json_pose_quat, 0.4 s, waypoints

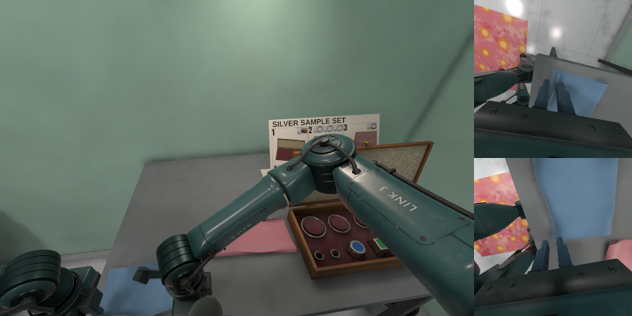R 278 64 37, 0 1 -100, 100 2 0, 16. L 279 279 37, -1 0 -100, 100 0 -1, 16. Base. Head -8 37. Camera 115 -12 568, 79 -11 -61, -13 -99 0
{"right": {"position": [0.278, 0.064, 0.037], "rotation": [0.003, -0.701, -0.713, -0.002], "gripper": 0.016}, "left": {"position": [0.279, 0.279, 0.037], "rotation": [0.001, -0.706, -0.708, 0.003], "gripper": 0.016}, "base": [0.000, 0.000, 0.000], "head": [-0.133, 0.650]}

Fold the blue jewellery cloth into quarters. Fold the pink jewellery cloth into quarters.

{"right": {"position": [0.298, 0.061, 0.062], "rotation": [0.001, -0.780, -0.625, 0.001], "gripper": 0.039}, "left": {"position": [0.283, 0.278, 0.055], "rotation": [0.001, -0.775, -0.632, 0.003], "gripper": 0.039}, "base": [0.000, 0.000, 0.001]}
